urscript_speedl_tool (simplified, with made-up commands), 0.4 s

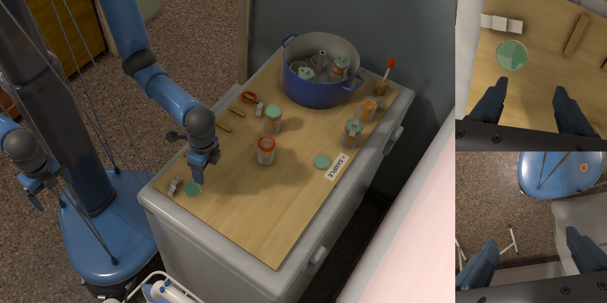R -490 1047 596, 0 100 0, 59 0 81, 94. L -74 1063 678, 1 100 0, 45 -1 89, 64. Base. Camera 2000, -1 82 57, 100 1 0

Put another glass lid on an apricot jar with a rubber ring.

right: speedl(in_tool([0.000, 0.000, 0.000, 0.00, 0.00, 0.00]), a=5)
right: rq_move(0)
left: speedl(in_tool([0.064, -0.084, 0.038, 0.00, 0.00, 0.00]), a=5)
left: rq_move(80)
set_base([0.000, 0.000, 0.000])
